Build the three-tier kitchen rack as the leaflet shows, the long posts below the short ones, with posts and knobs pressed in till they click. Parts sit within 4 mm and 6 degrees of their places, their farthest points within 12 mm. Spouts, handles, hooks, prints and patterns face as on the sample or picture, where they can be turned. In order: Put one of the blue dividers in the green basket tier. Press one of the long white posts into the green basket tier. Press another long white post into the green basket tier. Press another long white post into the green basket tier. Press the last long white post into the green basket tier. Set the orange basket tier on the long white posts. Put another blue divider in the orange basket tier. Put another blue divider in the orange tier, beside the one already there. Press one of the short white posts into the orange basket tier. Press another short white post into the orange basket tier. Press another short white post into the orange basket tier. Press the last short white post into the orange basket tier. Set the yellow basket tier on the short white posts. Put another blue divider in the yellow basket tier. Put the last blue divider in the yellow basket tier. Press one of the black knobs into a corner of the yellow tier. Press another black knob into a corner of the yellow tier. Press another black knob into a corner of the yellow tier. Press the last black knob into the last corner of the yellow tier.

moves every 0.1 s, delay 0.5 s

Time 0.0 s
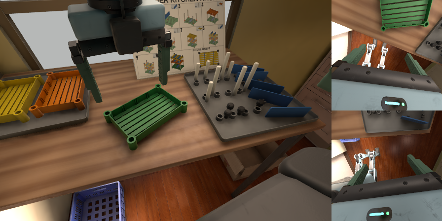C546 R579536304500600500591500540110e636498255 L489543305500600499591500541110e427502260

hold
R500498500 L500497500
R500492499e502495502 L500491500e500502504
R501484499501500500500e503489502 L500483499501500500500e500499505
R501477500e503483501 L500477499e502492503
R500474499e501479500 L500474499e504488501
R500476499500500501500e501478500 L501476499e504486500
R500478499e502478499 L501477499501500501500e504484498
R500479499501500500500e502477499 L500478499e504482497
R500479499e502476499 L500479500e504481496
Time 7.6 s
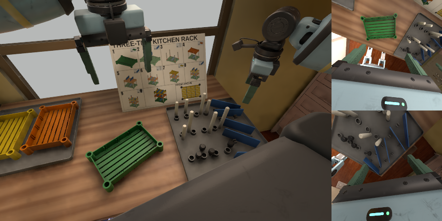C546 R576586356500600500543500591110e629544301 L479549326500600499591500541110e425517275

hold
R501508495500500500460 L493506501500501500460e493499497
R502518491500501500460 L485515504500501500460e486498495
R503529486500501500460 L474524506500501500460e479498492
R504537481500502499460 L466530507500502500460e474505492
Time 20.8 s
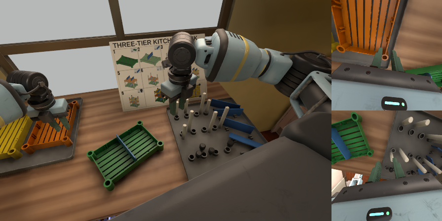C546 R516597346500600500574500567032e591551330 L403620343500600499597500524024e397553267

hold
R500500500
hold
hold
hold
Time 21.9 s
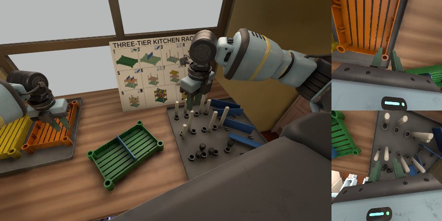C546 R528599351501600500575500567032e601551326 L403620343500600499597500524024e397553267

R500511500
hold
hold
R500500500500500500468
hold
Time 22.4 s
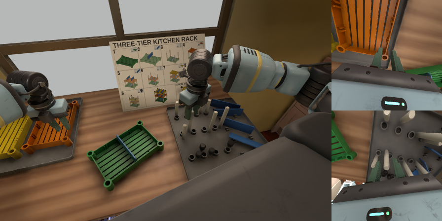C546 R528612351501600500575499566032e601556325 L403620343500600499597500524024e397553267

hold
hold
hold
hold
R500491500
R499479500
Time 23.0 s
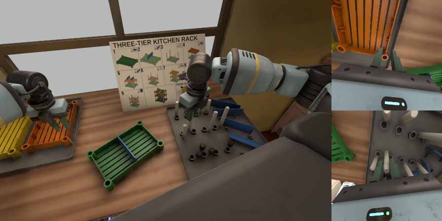C546 R528614351501600500575499566015e601556325 L403620343500600499597500524024e397553267

R497465499
R494456497
R488453495
R482456493
R480467493e481484509
R480478494
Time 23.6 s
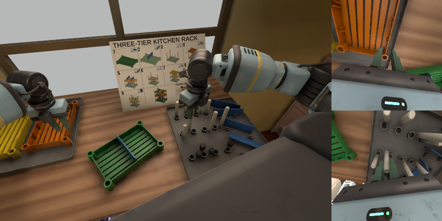C546 R528609351501600500575499566014e601555325 L403620343500600499597500524024e397553267

R478485493
R472487491
R462489487e468484509
R453492484e460482509
R450497484e455490508
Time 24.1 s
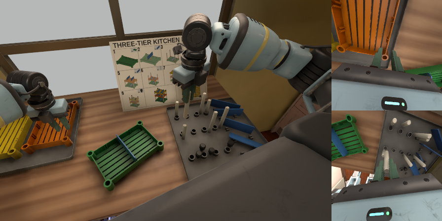C546 R521587348501600500575499566014e594547329 L403620343500600499597500524024e398553267

R450503484
R450507484
R450509483
R450511483
R451513484500499501500
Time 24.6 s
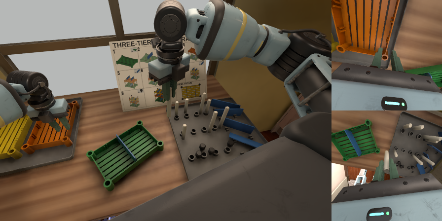C546 R503580342501600500575499566014e578540334 L403620343500600499597500524024e397553267

R452515485e455503491
R452517485e455503488
R452517484
R452518484
R453518485
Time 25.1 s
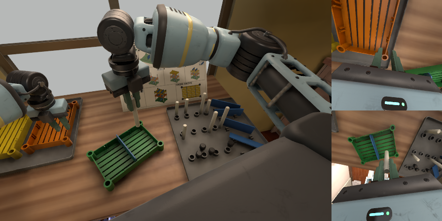C546 R476584333501600500575499566014e552541334 L403620342500600499597500524024e397553267

R456518486
R466517489
R477515493
R489511497
R497506499
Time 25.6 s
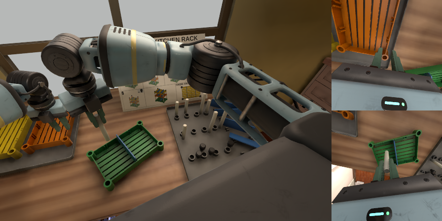C546 R449593324501600500575499567014e526544327 L403620342500600499597500524024e397553267

hold
hold
hold
hold
hold
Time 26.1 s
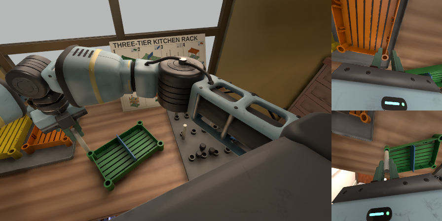C546 R434601319501600501574499567014e511548317 L403620343500600499597500524024e398553267

R501507501
R501513501500501500500
R501515500e500504500
R500514500e499503499
R500514500e499506499
R500516500
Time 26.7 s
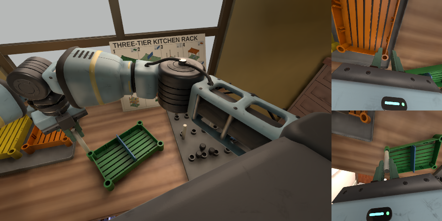C546 R434602319500600501574499567014e511548317 L403620343500600499597500524024e397553267

R500516500
R500518501
R500519501
hold
hold
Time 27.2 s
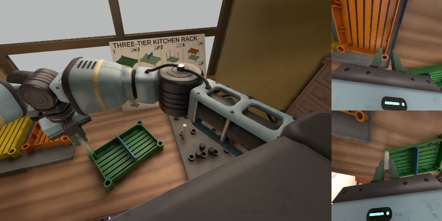C546 R434609320500600501575499566014e511551318 L403620343500600499597500524024e397553267

hold
hold
R500510501
R500503500500500500518
R501501500
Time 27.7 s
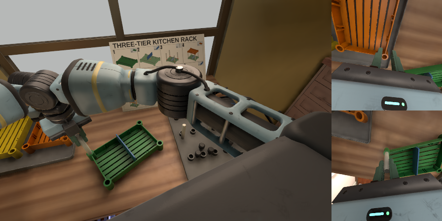C546 R433610320500600501575499566014e510552318 L403621343500600499597500524024e397554268

R501501500500500500500
R500498500
R500497499
R500490500
R500480501
R501474500
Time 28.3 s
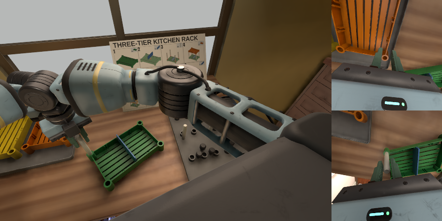C546 R434610319501600501575499566029e511552317 L403620342500600499597500524024e398553266

R504474500
R514480504
R526488507e526492518
R540494511e539495525
R550495513
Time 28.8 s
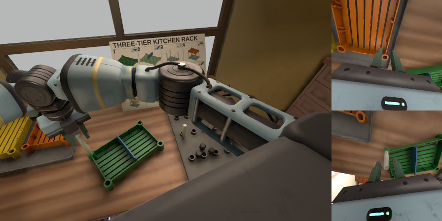C546 R434605320500600501575499566032e511550317 L403620343500600500597500524024e397553267

R554497514
R554498514
R554500514
R554500514e554500511
R555501514e554499507
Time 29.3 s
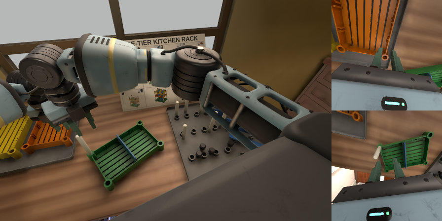C546 R445595322500600501575499566032e522544325 L403620343500600499597500524024e398553267

R554501514e554501503
R554502513e553502499
R554502513
R553502514
R553502514
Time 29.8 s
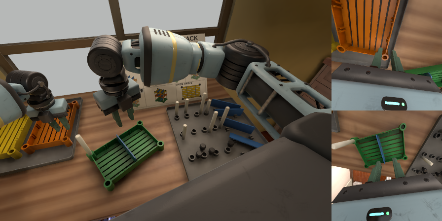C546 R474594330500600501575499566032e551545334 L403620342500600500597500524024e397553266

R554503514
R554503514
R553503514e546498479
R553504514e543497476
R552504513e539499475
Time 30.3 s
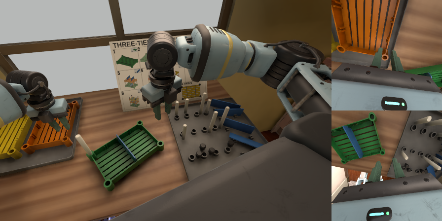C546 R503594337500600500575500566032e580546333 L403620342500600500597500524024e397553267

R549504513e535500475
R539506510e525501480
R527504507
R513503504
R504502501
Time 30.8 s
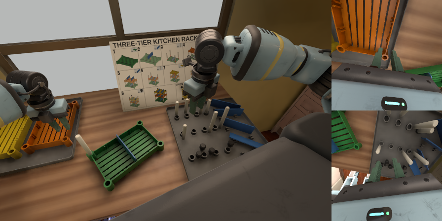C546 R533596345500600500575500566032e607547322 L403620342500600499597500524024e397553267

hold
hold
hold
R499509500
R498519500
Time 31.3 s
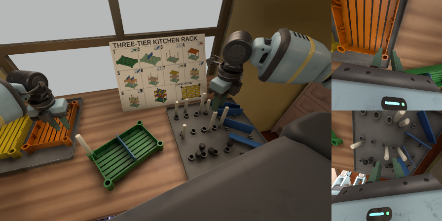C546 R551598350501600500575499566032e619547313 L403620343500600499597500524024e397553267

R499525500
R499526501
R500525500
R500521500
R500512500
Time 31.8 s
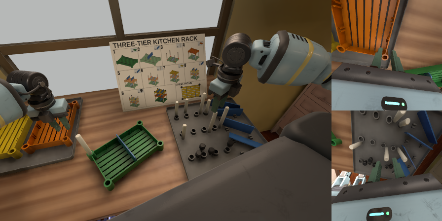C546 R551601350501600500575499566032e619547313 L403620343500600499597500524024e398553267

hold
hold
R500499500500500500468
hold
hold
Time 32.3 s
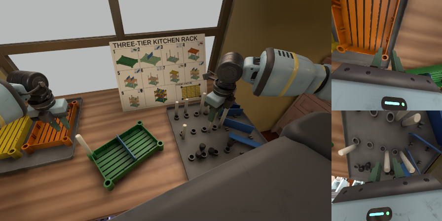C546 R551613350501600500575499566032e618551313 L403620343500600499597500524024e398553267

hold
hold
hold
R500491500
R500479500
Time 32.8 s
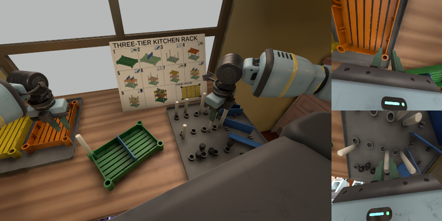C546 R551613350501600500575499566014e618552313 L403620343500600499597500524024e398553267

R497468498
R493463495
R490468494e496489505
R489477493
R482480489
R473478484
R464481478
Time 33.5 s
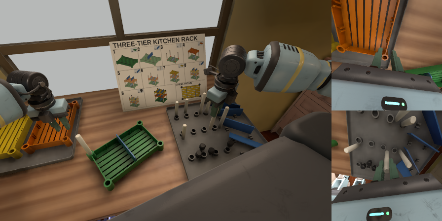C546 R550605349501600500575499566014e618550313 L403620343500600499597500524024e398553267

R457485475
R454490473e464493522
R454494473
R454498473
R454501473
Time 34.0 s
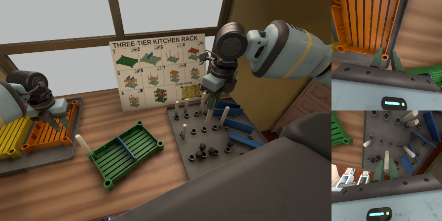C546 R541591344501600500575499566014e613545318 L403620343500600499597500524024e397553267

R454504473
R453506473e451498512
R453507473
R454507473
R455509473
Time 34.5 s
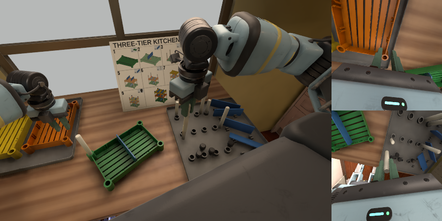C546 R517586329501600500575499566014e593542329 L403620343500600499597500524024e397553267

R455510473
R455511474
R455512474
R455513474e452504488
R458514475e456504485
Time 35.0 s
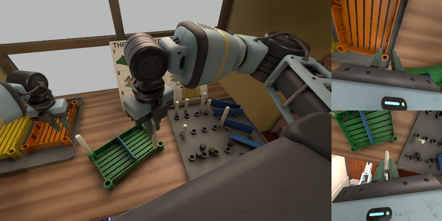C546 R491589314501600500575499566014e565542335 L403620342500600499597500524024e397553267

R468514481e467506487
R479514488e480507491
R490511494
R497505499
hold
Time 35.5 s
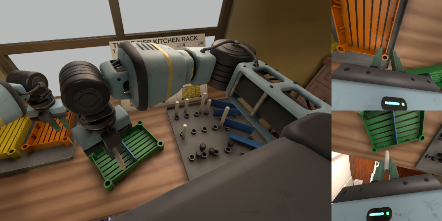C546 R467595300501600500575499566014e537545331 L403620342500600499597500524024e397553266

hold
hold
hold
hold
R501505499
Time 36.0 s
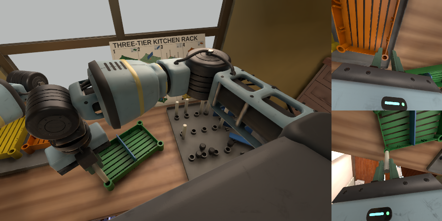C546 R456601294500600500575499566014e526548327 L403620343500600499597500524024e397553267

R501511497499500501500
R500514498
R500513500
R500513500
R500514500
R500514500
R500514500
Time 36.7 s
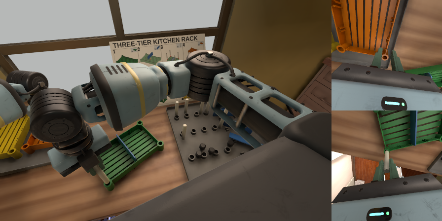C546 R457604293500600500575500566014e527549327 L403620343500600499597500524024e397553267

R500515500
hold
hold
hold
hold
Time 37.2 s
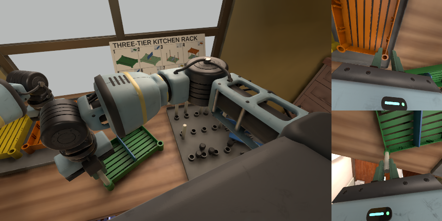C546 R456609294500600500575500566014e526553327 L403620343500600500597500524024e397553267

R500508500
R500501500500500500518
R500500500
hold
hold
R501498499
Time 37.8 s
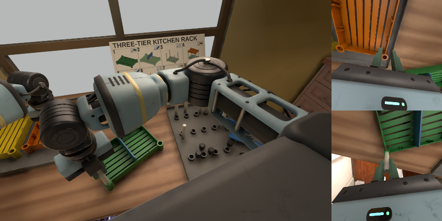C546 R456609294500600500575500566014e526553327 L403621343500600499597500524024e397553267

R500489500
R500479501
R501474501
R504475502e503483502
R511480510500498500500
